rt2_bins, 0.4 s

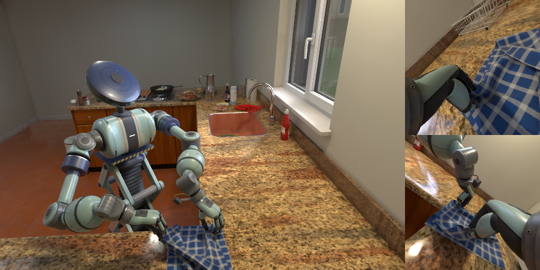R 634 -232 88, 23 25 -94, 62 71 33, 0, tips 16 39 126, 20 52 126, 8 51 127, -12 47 121. L 715 -49 24, 2 1 -100, -95 -30 -2, 22, tips 15 -28 124, 21 -66 125, 4 -65 125, -12 -64 122. Camera 1242 -621 771, -64 66 -39, 73 68 -3

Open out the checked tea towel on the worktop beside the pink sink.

0 128 128 128 128 128 128 255 128 128 128 128 128 128 128 128 128 128 128 128 129 130 130 128 128 128 201 128 128 128 128 128 128 128 128 128 128 128 128
